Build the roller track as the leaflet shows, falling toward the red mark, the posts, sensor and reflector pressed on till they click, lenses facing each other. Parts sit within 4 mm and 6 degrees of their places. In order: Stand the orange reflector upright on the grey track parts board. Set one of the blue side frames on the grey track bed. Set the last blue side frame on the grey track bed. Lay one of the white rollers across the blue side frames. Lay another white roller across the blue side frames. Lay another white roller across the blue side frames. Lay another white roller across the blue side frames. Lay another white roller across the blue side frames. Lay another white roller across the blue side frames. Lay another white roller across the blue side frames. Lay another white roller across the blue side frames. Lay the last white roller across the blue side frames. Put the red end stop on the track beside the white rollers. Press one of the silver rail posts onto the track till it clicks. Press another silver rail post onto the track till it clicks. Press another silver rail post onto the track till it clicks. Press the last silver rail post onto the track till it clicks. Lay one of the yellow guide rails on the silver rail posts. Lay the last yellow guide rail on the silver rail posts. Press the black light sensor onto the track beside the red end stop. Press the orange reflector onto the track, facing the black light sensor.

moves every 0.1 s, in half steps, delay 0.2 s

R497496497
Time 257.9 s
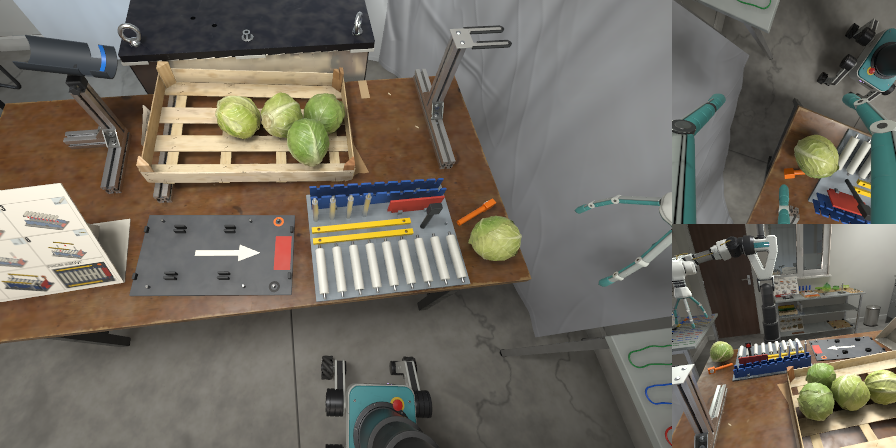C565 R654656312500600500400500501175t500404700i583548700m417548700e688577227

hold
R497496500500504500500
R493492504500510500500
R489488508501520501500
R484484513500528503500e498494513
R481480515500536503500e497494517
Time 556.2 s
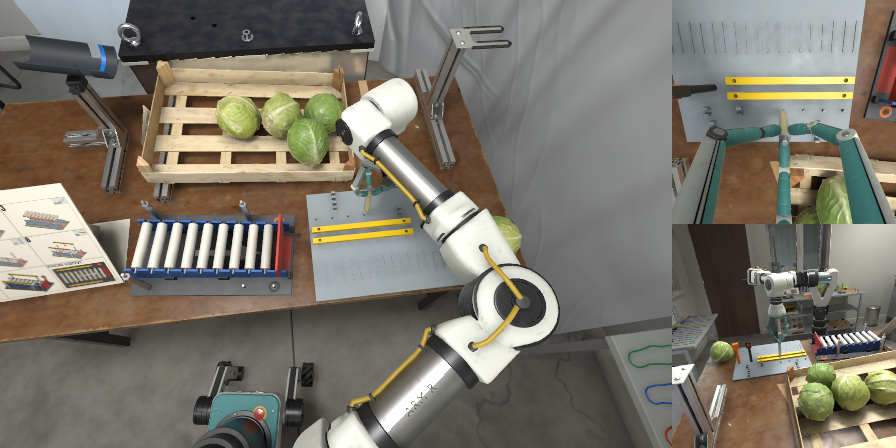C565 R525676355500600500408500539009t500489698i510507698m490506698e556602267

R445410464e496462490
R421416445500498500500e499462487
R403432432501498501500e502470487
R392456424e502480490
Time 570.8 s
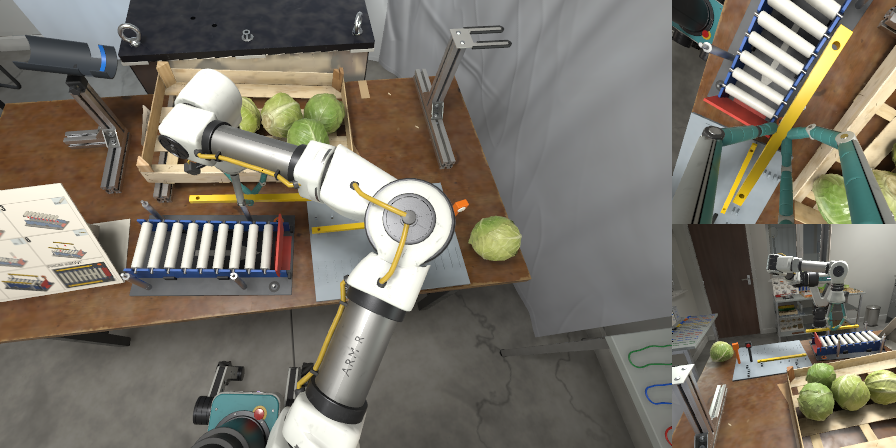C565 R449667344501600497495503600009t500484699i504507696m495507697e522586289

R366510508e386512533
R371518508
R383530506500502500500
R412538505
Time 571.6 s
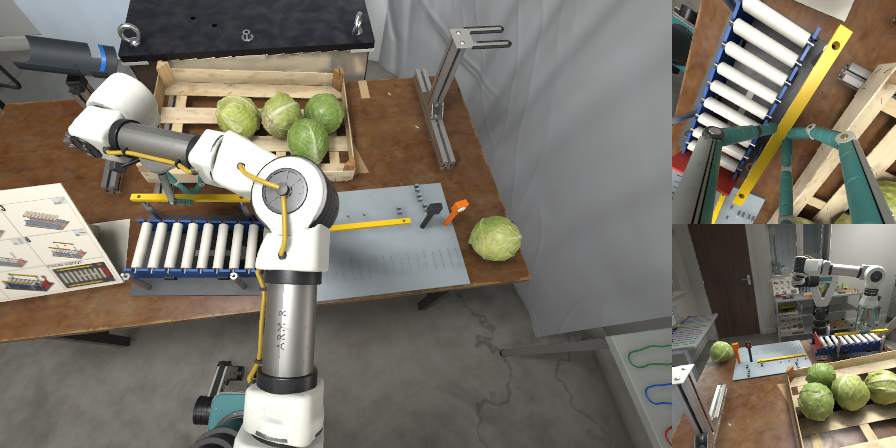C565 R412675348501600496498504600009t500484699i504507696m495507697e488591299

hold
hold
R496500499500500497500i488485493m511487493
R493502501
R492502500
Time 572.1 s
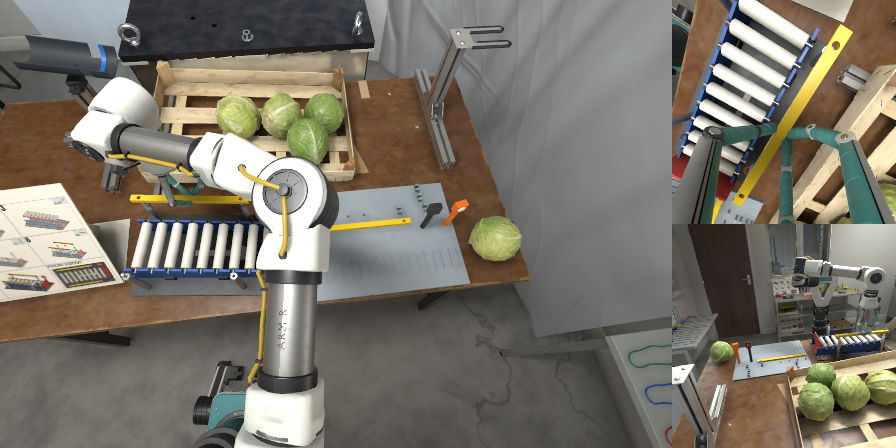C565 R412677348500600496498504600009t500484699i504507696m495507696e488592300

R494504500i486487492m513488493
hold
R497504497
R497504497
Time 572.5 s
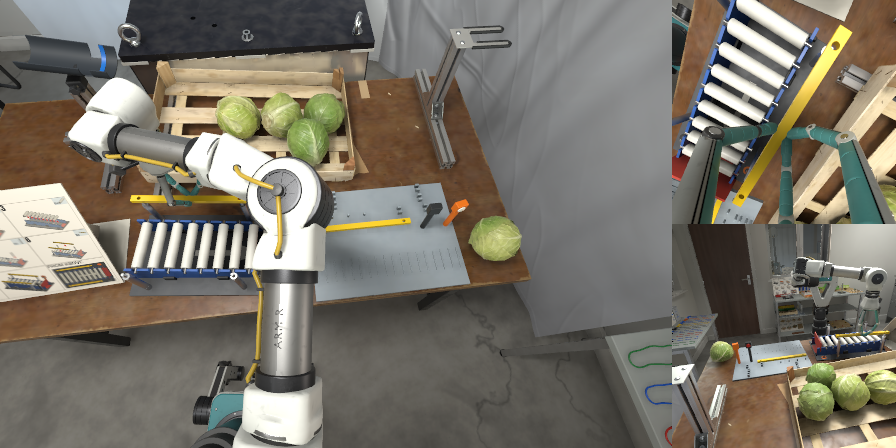C565 R411677348501600496498504600009t500484699i504507696m495507696e486593300

R499506496
R500510497
R499514499
R499518499
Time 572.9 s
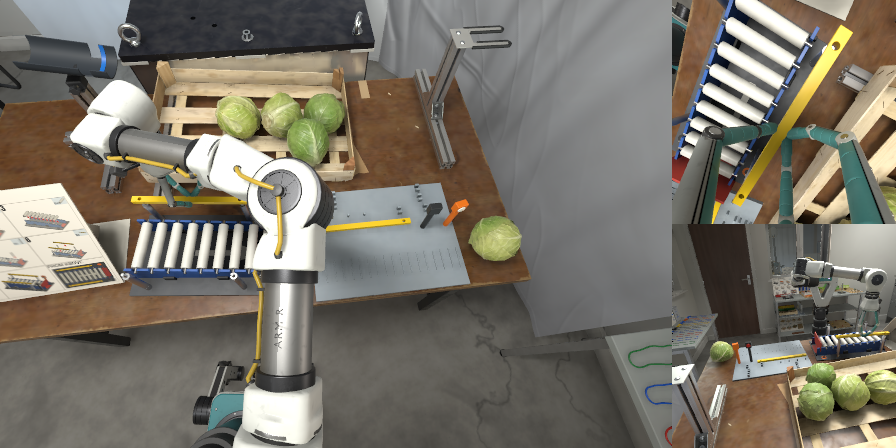C565 R411679348501600496498504600009t500484699i504508696m495507696e486593300

R497518497e491506503
Re493502501
R497504497
hold
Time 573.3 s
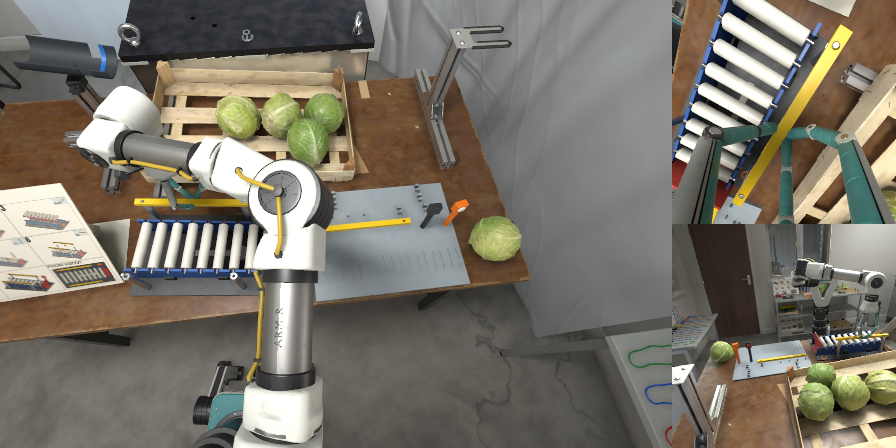C565 R411682348501600496498504600009t500484699i504508696m495507696e486595300

hold
hold
Rt500510497i493493497m506494497
Rt500499500i500500501m500500501
Ri501500500m499500500
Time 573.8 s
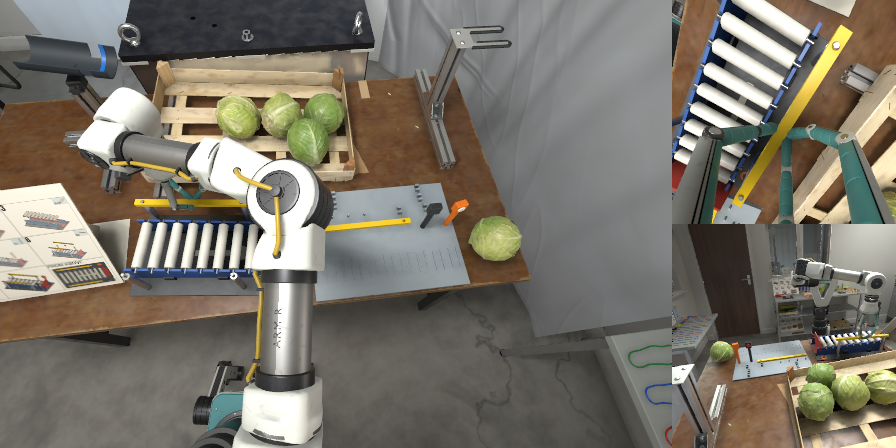C565 R411682348501600496498504600009t500484699i504508696m495508696e486594300

Rt500499500i501500500m499500500
Rt500498500i502500499m498500499
Rt500498500i502501500m497501500
Rt500493500i511504501m489504501
Rt500495500i512503502m489503502
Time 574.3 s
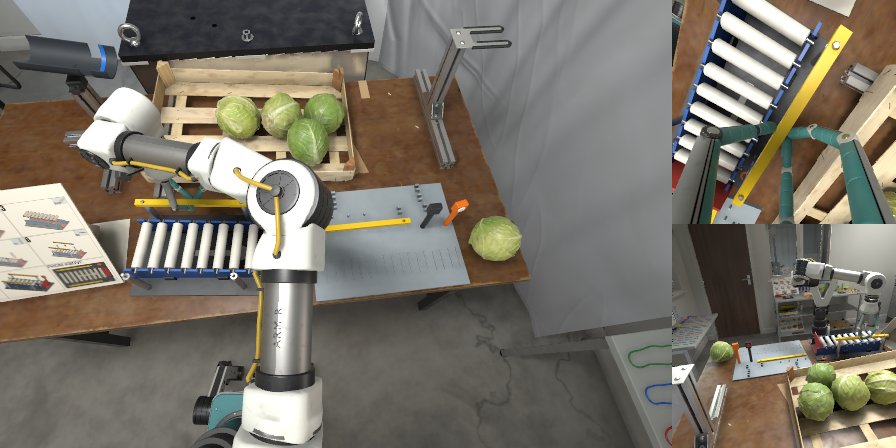C565 R411682348501600496498504600014t500481699i506509697m493509697e486594300

Rt500498500i510502502m491502502
Rt500501501
R499486499i502500501m498500501
R501464499
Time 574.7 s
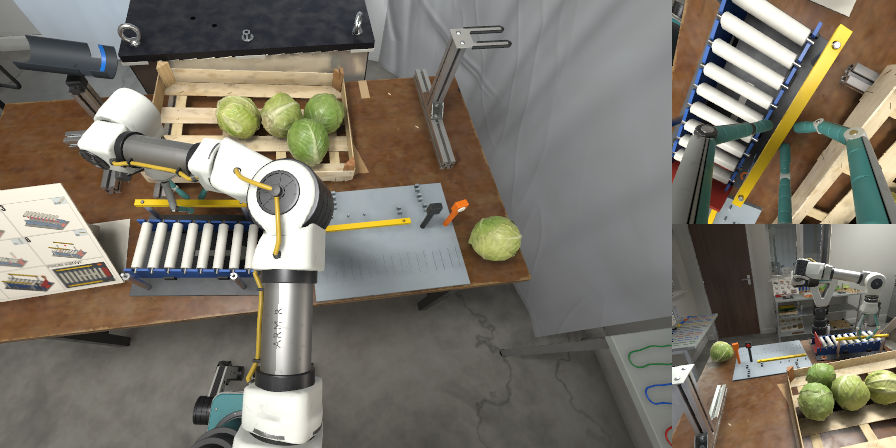C565 R411682348501600496498504600033t500476699i519512699m481512699e486594300

R523446497
R558440496500498500500i501500500
R593446495
R619458496500498500500e604476477
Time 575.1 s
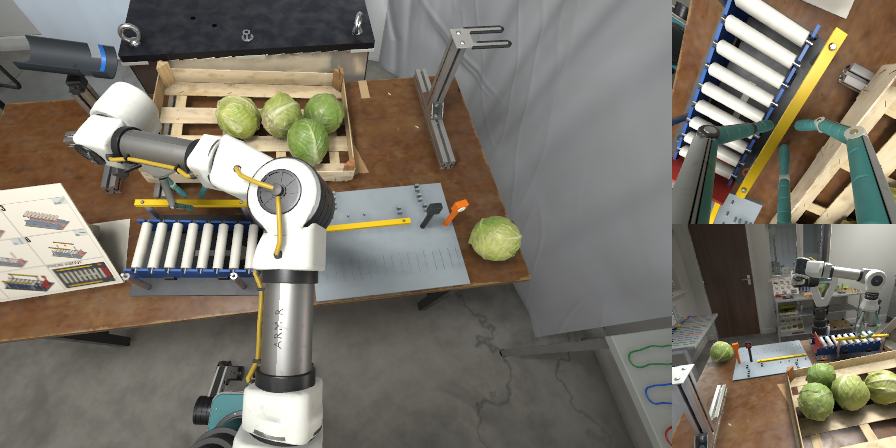C565 R412678348501600496498504600034t500477700i520512699m480512699e487592300

R632474494500498500500e611482473
R634484494501496499500e609490469
R636492493e609502466
R637494495501496499500e608508462
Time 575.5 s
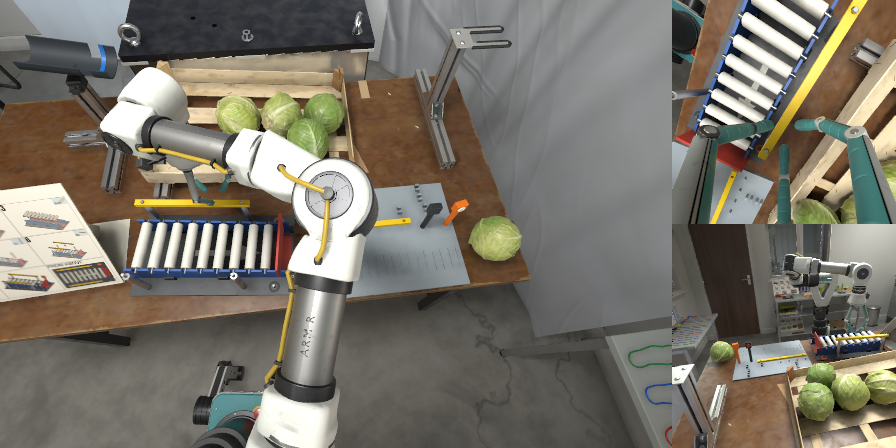C565 R433670348501600497496503600034t500477700i521512699m480512699e509587294

R637496495e602506456
R637498495500496500500e598512454
R636498496e595516449
R637496495500496500500e590518449
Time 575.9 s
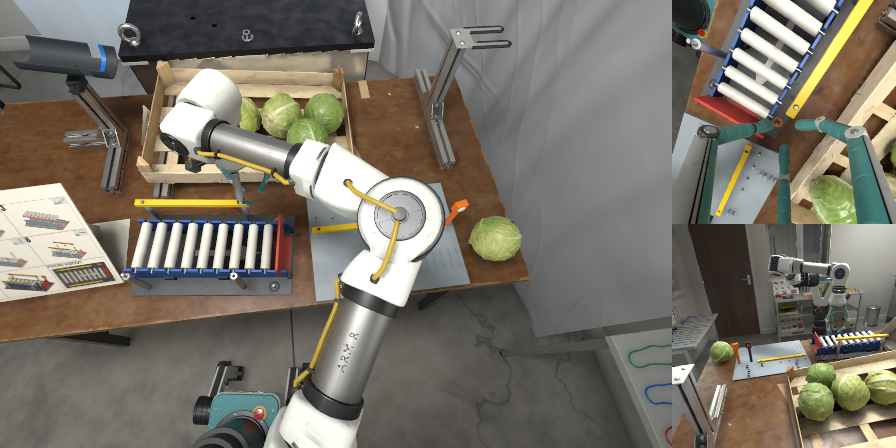C565 R457670347501600498494502600034t500477700i521512699m480512699e527588287

R636498493e583518447
R636498493501496499500e580516442
R636502493e573518443
R634510494501496499500
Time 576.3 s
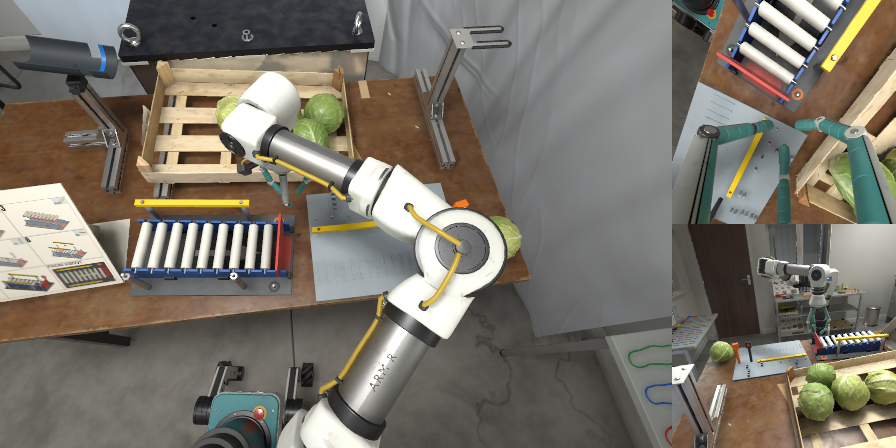C565 R481670347500600498492502600034t500477700i521512699m480512699e543591277

R632526494
R626544494501496499500
R613564496
R596586495501496499500e539548468
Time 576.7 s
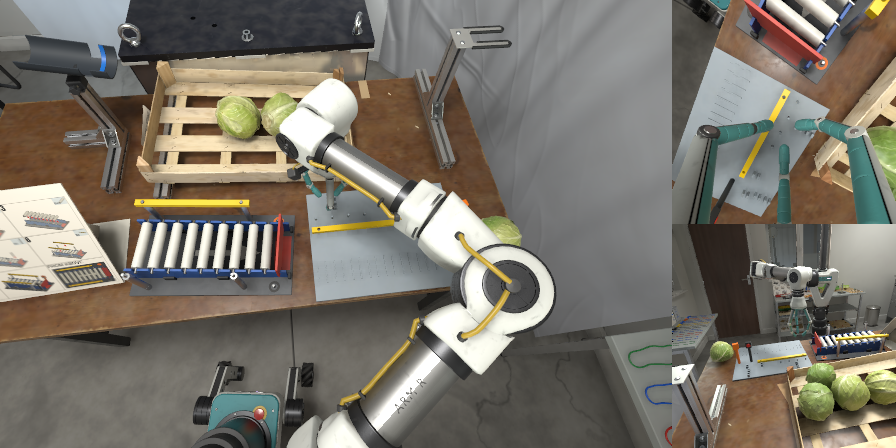C565 R501672346500600499490501600034t500477700i521512699m480512699e552594270

R574602495e526544480
R552614496e519546487
R531606498503498500500e510544499
R514586497e506534500
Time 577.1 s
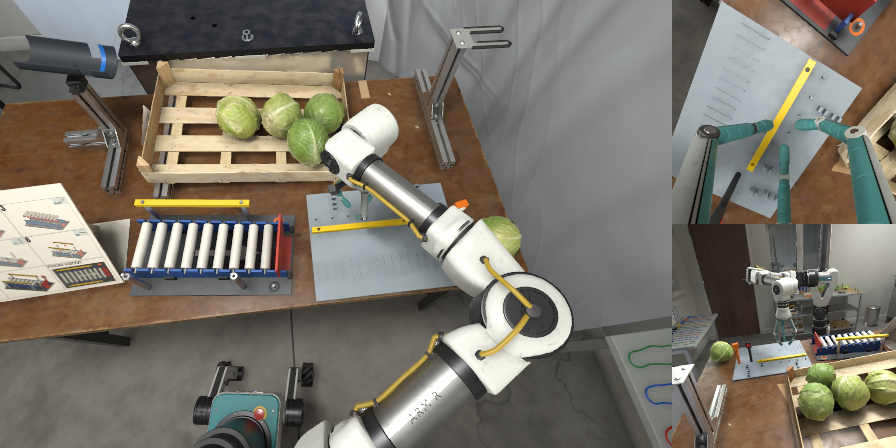C565 R520688346500600499488501599034t500477700i521512699m480512699e559603263

R506556497
R500528497
hold
hold
